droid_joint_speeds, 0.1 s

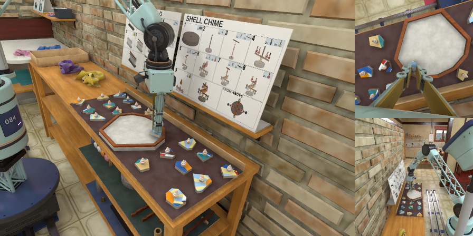R joints 8 45 92 0 43 150, 864 -121 68, 0 0 -100, -36 93 0, 15. Torso joints 22. Base. Camera 975 -872 522, -4 88 -48, 99 8 7

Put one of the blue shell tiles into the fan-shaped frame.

[0.00, 0.02, 0.00, 0.00, -0.02, 0.00, 1.00, 0.000, 0.000, 0.000, 0.00]
